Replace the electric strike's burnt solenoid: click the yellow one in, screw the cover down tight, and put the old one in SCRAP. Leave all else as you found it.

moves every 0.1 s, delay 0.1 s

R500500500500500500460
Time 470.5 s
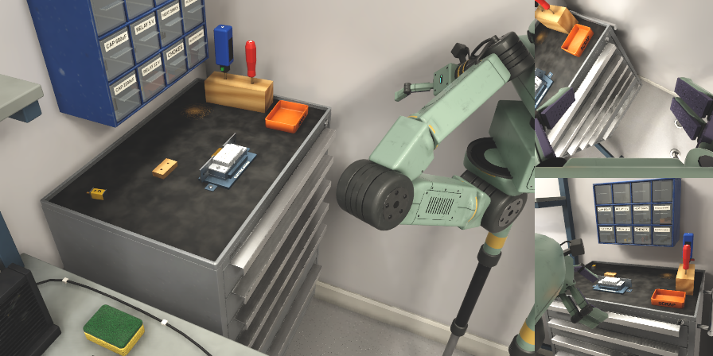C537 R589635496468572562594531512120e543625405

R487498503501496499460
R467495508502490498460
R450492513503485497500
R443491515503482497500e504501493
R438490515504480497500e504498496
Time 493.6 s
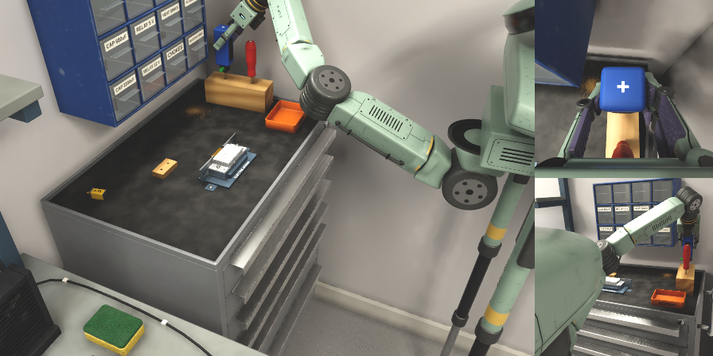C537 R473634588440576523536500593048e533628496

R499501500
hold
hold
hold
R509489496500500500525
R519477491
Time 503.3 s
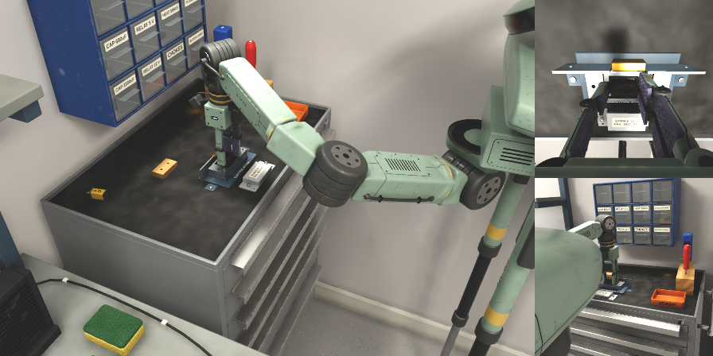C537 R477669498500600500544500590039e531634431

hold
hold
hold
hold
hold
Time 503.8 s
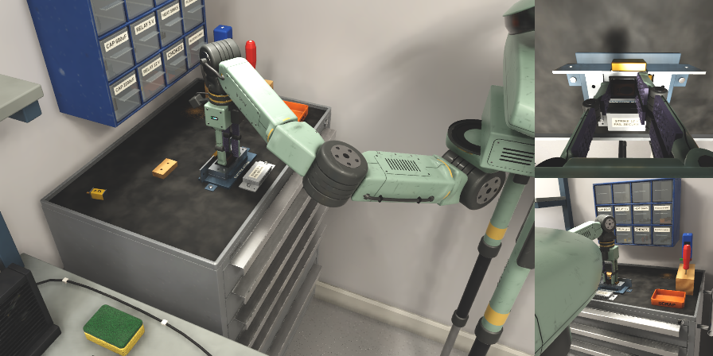C537 R477669498500600500544500590033e531634431

hold
hold
R500497500
R500494500
R500491500
R500488500
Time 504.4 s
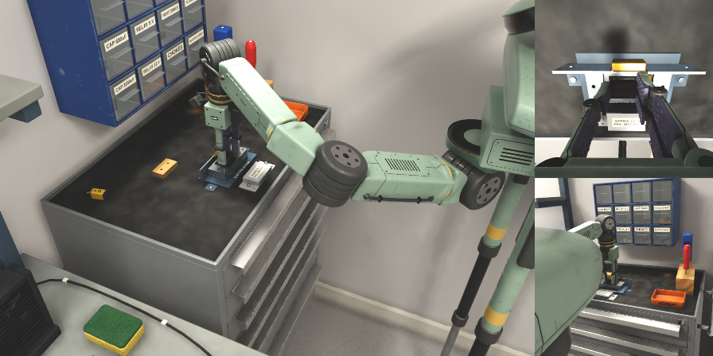C537 R477669498500600500544500590033e531634431

R500485500
R500487500
R499493500
R499493500
R501494500
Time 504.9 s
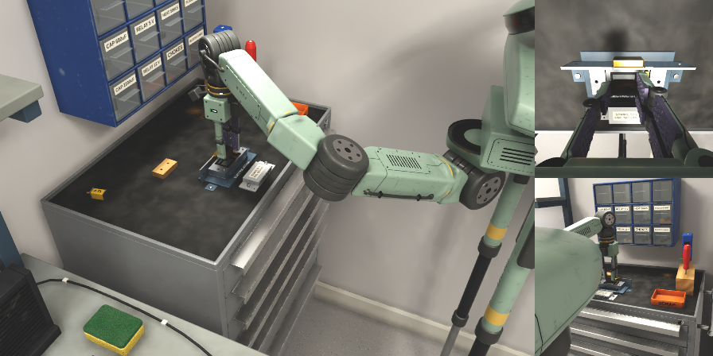C537 R477664499500600500544500590033e532632433

hold
R500500500
hold
R500498500
R502488502500500501500
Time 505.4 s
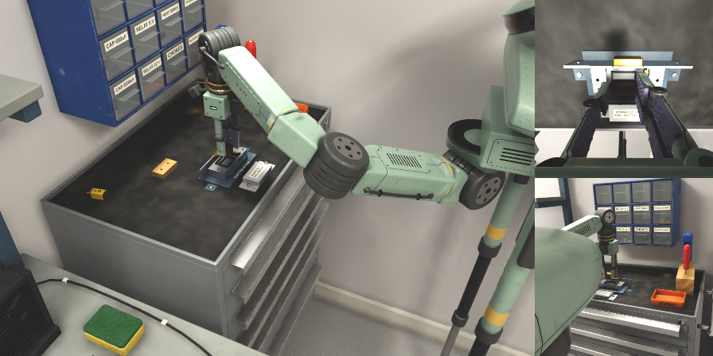C537 R477663499500600500544500590033e532631433

R505479507
R515483522502499504500
R526495537503498507500
R533504546503498509500
R534506548504498508500
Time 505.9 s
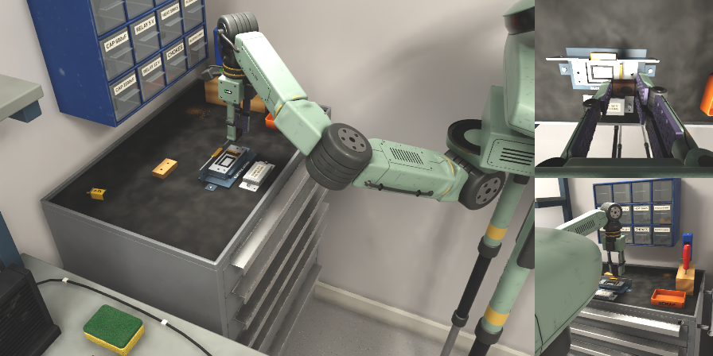C537 R485657509493600502542501591033e533627434

R535508550504498508500
R535508550504498508500e496497516
R535508549504498508500e495496520
R534508547504497508500e495496523
R534508548504498509500e491504530
